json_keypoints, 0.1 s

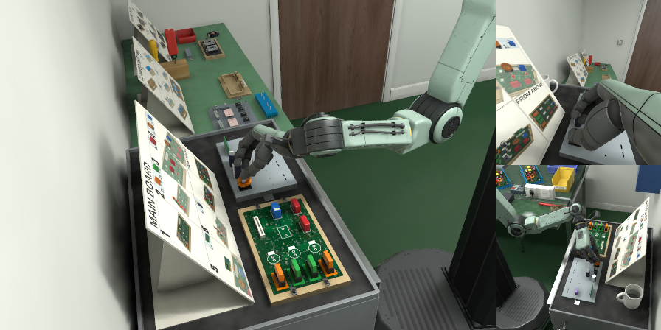R 673 112 66, 58 -3 -81, 15 -98 14, 19, tips 20 37 149, 31 75 150, 8 75 150, -14 48 80. Camera 639 934 710, 2 -79 -61, -100 3 -8
{"arm": {"points": [603.2, 115.5, 163.3, 670.3, 130.9, 63.1, 676.1, 92.6, 68.7], "thumb": [19.7, 36.7, 148.7], "index": [30.9, 74.8, 149.7], "middle": [8.1, 75.1, 149.8], "ring": [-13.5, 48.3, 79.8]}}

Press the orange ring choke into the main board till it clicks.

{"arm": {"points": [603.1, 116.5, 159.1, 670.7, 130.7, 59.0, 675.8, 92.5, 64.6], "thumb": [19.9, 36.8, 148.7], "index": [30.8, 74.8, 150.4], "middle": [8.1, 75.0, 150.2], "ring": [-13.5, 47.6, 79.9]}}
